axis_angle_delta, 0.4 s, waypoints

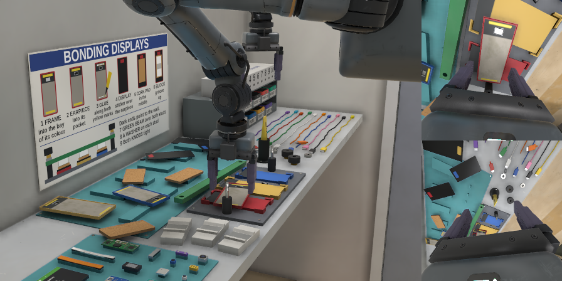R 392 -279 235, 0 0 -100, -81 -58 0, 94. L 317 96 43, 1 -7 -100, -99 -17 0, 78. Base. Camera -133 1186 476, 40 -87 -27, -91 -42 0

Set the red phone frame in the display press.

left position: 0.0 -0.2 -2.5
base: 0.0 0.0 0.0
